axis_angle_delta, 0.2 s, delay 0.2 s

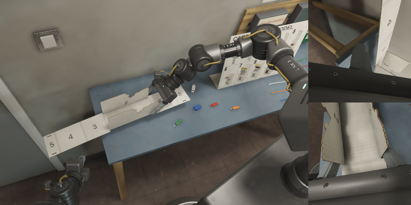R 569 -26 100, 11 71 -69, 99 -15 0, 81. L 517 315 63, 64 -46 -61, 50 -36 79, 0. Camera 111 332 979, 42 -36 -83, -58 -82 6

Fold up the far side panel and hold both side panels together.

right position: -0.1 0.0 0.8; rotation: 0.87 0.46 0.19 0.1; gripper: 7.9
left position: 3.8 2.2 -2.1; rotation: 0.34 -0.94 -0.03 15.2; gripper: 0.2
